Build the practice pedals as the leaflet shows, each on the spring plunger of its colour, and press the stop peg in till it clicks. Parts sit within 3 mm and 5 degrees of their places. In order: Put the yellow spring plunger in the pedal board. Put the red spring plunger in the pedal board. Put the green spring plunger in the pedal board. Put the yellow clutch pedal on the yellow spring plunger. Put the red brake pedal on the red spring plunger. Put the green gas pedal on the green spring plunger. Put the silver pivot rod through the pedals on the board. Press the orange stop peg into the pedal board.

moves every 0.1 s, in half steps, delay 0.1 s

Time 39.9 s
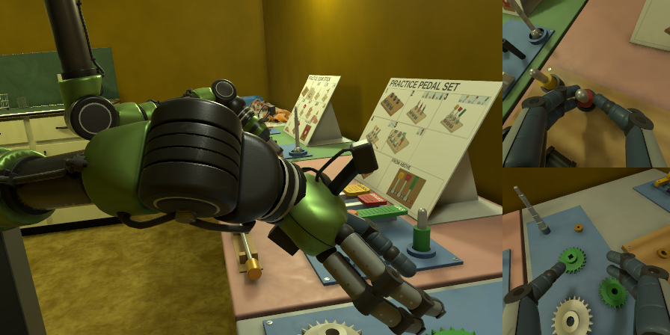C514 R532553331575565484479500402059t500461645i512537646m488537646e407520356 L512562529549575545549519415021t500519644i512483645m488479646e405520472

L496428469499504501500t500519501i500480501m500483500
L510440438497512500500t500517501i500482501
L526464406496518502500
L537488383494524503500t500505500m500496500
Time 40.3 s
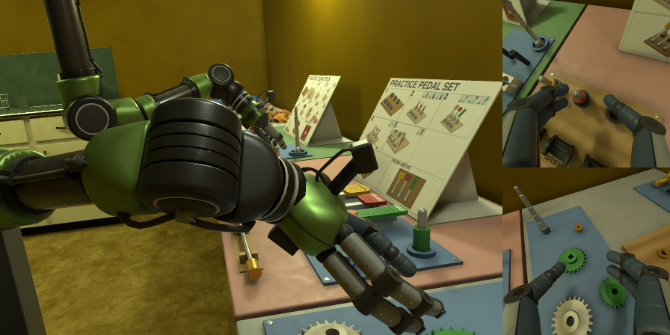C514 R532553331575565484479500402059t500461645i512537646m488537646e407520356 L514553520551576541544518412056t500537645i512464646m488464646e404521471

L541498376494526503500
L541502373493528502500
L541504373493528502500
L541504373493528502500
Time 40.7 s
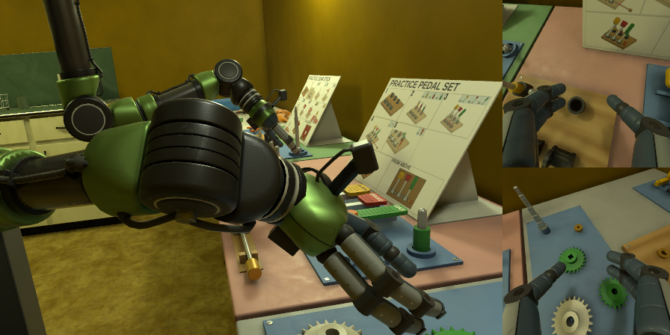C514 R532553331575565484479500402059t500461645i512537646m488537646e407520356 L521553499555578531529516406060t500539645i512462646m488462646e405521471

L542502374493528502500
L542502374493528502500
L542504374493528502500
L542502374493528502500
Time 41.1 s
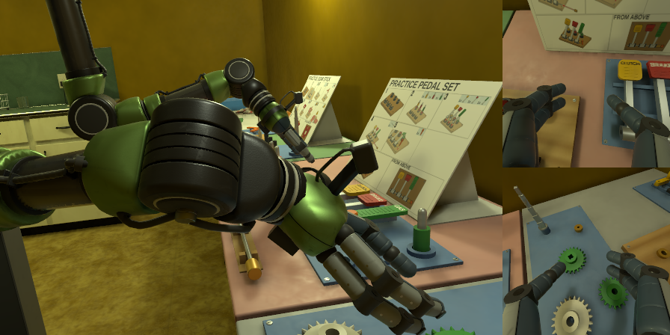C514 R532553331575565484479500402059t500461645i512537646m488537646e407520356 L529553477558579519514513402060t500539645i512462646m488462646e410520471

L539504375492528503500
L539502375492528503500
L539502375493528502500
L542502374493528502500
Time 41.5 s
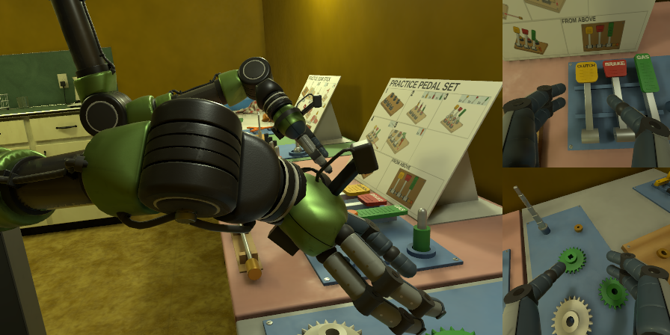C514 R532553331575565484479500402059t500461645i512537646m488537646e407520356 L536554455558581506498509400060t500539645i512462646m488462646e418519470

L542502374493528502500
L542502374492528503500
L541502376493528502500
L541502376493528502500
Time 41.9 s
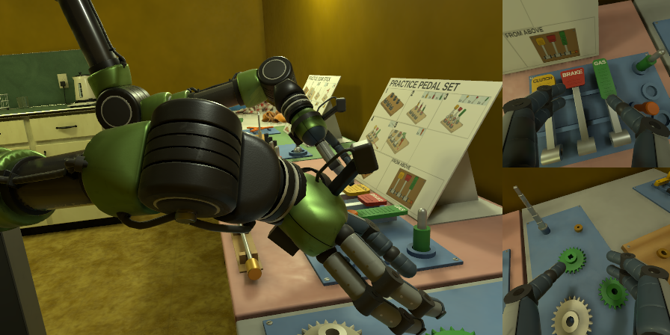C514 R532553331575565484479500402059t500461645i512537646m488537646e407520357 L544555433557582494481506402060t500539645i512462646m488462646e430516466

L542502374493528502500
L544504376493526502500
L544510382493524502500
L544522401493520502500
